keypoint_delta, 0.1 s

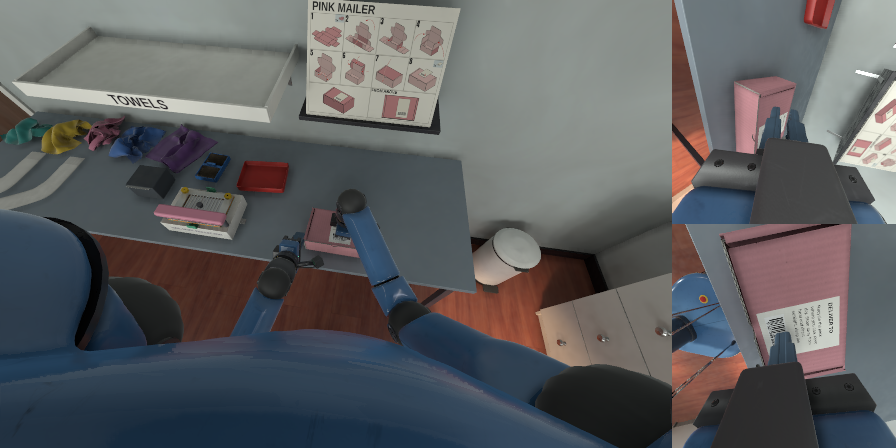R 21 759 401, -9 99 12, 18 -11 98, 0. L -115 705 352, 13 56 82, 9 -83 55, 13. Base. Head 10 60. Camera 856, 0 87 50, 100 0 0

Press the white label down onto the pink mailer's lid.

R498510491500500500500501500 L500500500 B500500500 E500500
